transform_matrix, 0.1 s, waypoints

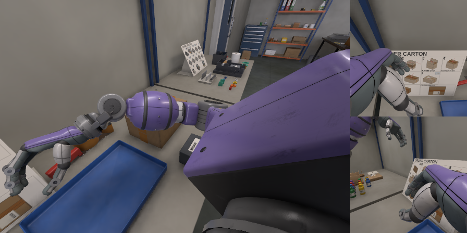R 443 -50 227, -24 72 -65, 74 57 36, 35, tips 16 24 124, 21 71 125, 4 76 125, -12 77 122. L 566 214 385, -9 -51 -86, -93 -26 25, 79, tips 15 0 124, 21 -94 125, 4 -94 125, -12 -94 122. Base. Head -60 37. Camera 129 -75 510, 40 -69 -60, -87 -50 0
right matrix: -0.632 0.736 -0.243 0.443 0.394 0.575 0.717 -0.050 0.667 0.357 -0.653 0.227; gripper: 0.035; thumb: 0.016 0.024 0.124; index: 0.021 0.071 0.125; middle: 0.004 0.076 0.125; ring: -0.012 0.077 0.122
left matrix: 0.348 -0.933 -0.090 0.566 -0.823 -0.258 -0.505 0.214 0.449 0.250 -0.858 0.385; gripper: 0.079; thumb: 0.015 0.000 0.124; index: 0.021 -0.094 0.125; middle: 0.004 -0.094 0.125; ring: -0.012 -0.094 0.122
base: 0.000 0.000 0.000
head: -1.047 0.648

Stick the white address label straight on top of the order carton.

right matrix: -0.641 0.730 -0.235 0.418 0.314 0.529 0.788 -0.055 0.700 0.432 -0.569 0.225; gripper: 0.043; thumb: 0.015 0.017 0.124; index: 0.021 0.076 0.125; ring: -0.012 0.078 0.122
left matrix: 0.347 -0.934 -0.090 0.566 -0.819 -0.255 -0.514 0.213 0.457 0.251 -0.853 0.385; gripper: 0.080; thumb: 0.015 0.001 0.125
head: -1.045 0.648
